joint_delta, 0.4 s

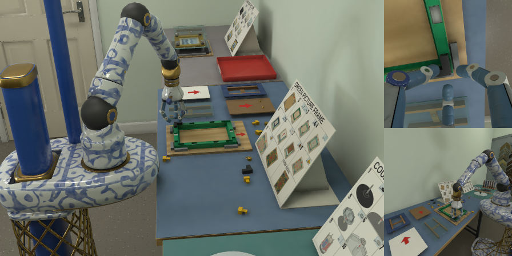R joints -56 38 6 102 -6 40 -75, 295 410 60, 1 0 -100, -76 65 0, 30, tips 0 -23 147, 19 12 146, -20 12 146. Torso joints 590. Base. Camera 287 -1356 901, 4 89 -45, 100 -6 -4

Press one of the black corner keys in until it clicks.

R478509500492497498525501t500500500i501500500m500500500 B500500500
